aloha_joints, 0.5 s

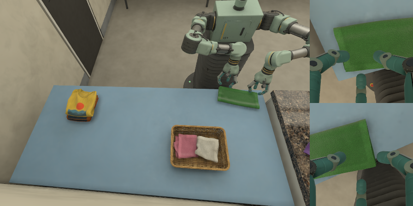R joints 108 20 -103 125 -124 95 45, 419 -45 912, 27 -1 -96, -81 -54 -22, 56, tips 0 -36 146, 32 18 147, -31 18 146. L joints 107 34 -105 116 -117 90 -23, 477 125 914, 19 -3 -98, 20 -98 7, 44, tips 0 30 146, 26 -15 147, -26 -15 146. Torso joints 280. Base. Camera 1113 -409 1835, -49 -10 -87, -8 99 -7
[1.872, 0.592, -1.825, 2.028, -2.041, 1.579, -0.406, 0.31, 0.000, 0.030, 0.146, 0.026, -0.015, 0.147, -0.026, -0.015, 0.146, 1.893, 0.343, -1.806, 2.188, -2.159, 1.650, 0.780, 0.40, 0.000, -0.036, 0.146, 0.032, 0.018, 0.147, -0.031, 0.018, 0.146, 0.280, 0.000, 0.000, 0.000]

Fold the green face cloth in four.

[1.875, 0.459, -1.831, 1.886, -1.954, 1.601, -0.594, 0.31, 0.000, 0.030, 0.146, 0.026, -0.015, 0.146, -0.026, -0.015, 0.146, 1.851, 0.378, -1.759, 2.251, -2.239, 1.726, 1.132, 0.40, 0.000, -0.036, 0.146, 0.032, 0.018, 0.147, -0.031, 0.018, 0.146, 0.280, 0.000, 0.000, 0.000]
